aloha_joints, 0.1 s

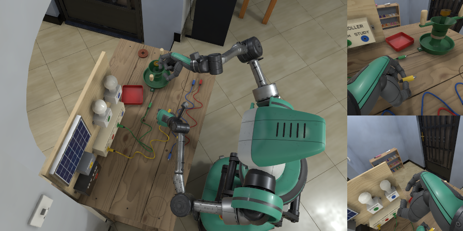R joints 140 48 -77 104 -110 88 -59, 578 -139 429, 61 53 -59, 66 -75 0, 13, tips 17 27 106, 17 66 107, 6 43 74, -10 40 65, -22 39 60. L joints 79 13 -70 97 38 -66 84, 547 -171 29, -5 -54 -84, -100 8 1, 1, tips 18 -34 106, 19 -57 108, 6 -44 64, -10 -41 57, -21 -40 52. Torso joints 144. Base. Camera 382 490 1423, 9 -42 -90, -96 -28 4
[1.375, 0.226, -1.215, 1.689, 0.660, -1.155, 1.475, 0.01, 0.018, -0.034, 0.106, 0.019, -0.057, 0.108, 0.006, -0.044, 0.064, -0.010, -0.041, 0.057, -0.021, -0.040, 0.052, 2.436, 0.841, -1.341, 1.816, -1.924, 1.537, -1.028, 0.13, 0.017, 0.027, 0.106, 0.017, 0.066, 0.107, 0.006, 0.043, 0.074, -0.010, 0.040, 0.065, -0.022, 0.039, 0.060, 0.144, 0.000, 0.000, 0.000]

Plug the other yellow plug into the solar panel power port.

[1.377, 0.295, -1.124, 1.734, 0.697, -1.251, 1.568, 0.00, 0.018, -0.038, 0.104, 0.020, -0.052, 0.106, 0.006, -0.044, 0.064, -0.010, -0.042, 0.057, -0.021, -0.040, 0.052, 2.435, 0.840, -1.342, 1.815, -1.925, 1.536, -1.028, 0.14, 0.017, 0.026, 0.106, 0.017, 0.066, 0.107, 0.006, 0.043, 0.074, -0.010, 0.040, 0.065, -0.021, 0.039, 0.060, 0.144, 0.000, 0.000, 0.000]
